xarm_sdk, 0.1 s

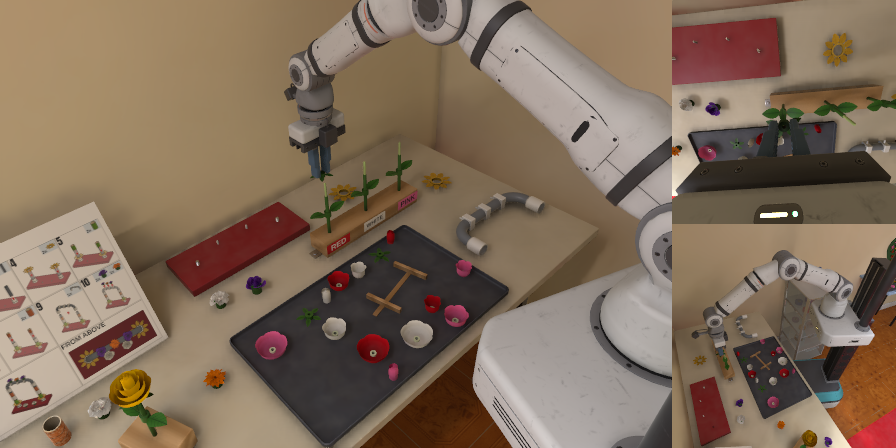R 710 223 925, 1 0 -100, 34 -94 0, 16. Base. Camera -202 500 1553, 73 -24 -63, -36 -93 -6
arm.set_servo_cartesian([710.0, 223.3, 924.6, 180.0, -0.5, 20.0])
arm.set_gripper_position(125)
base.move(0.0, 0.0, 0.0)

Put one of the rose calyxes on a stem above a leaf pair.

arm.set_servo_cartesian([706.9, 222.8, 924.3, 180.0, -0.5, 20.0])
arm.set_gripper_position(105)
base.move(-0.2, 0.0, 0.0)
